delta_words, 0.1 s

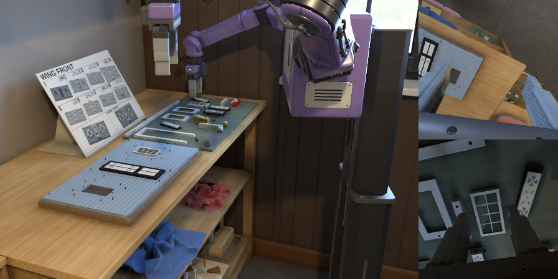R -62 532 1874, 0 100 0, 37 0 93, 49. L -89 204 937, 0 100 0, -8 0 -100, 94. Base. Camera 600, 0 37 93, 100 1 0

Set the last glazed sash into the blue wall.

R right 12 down 26 near 6 tipaway 0 L right 0 B500500500
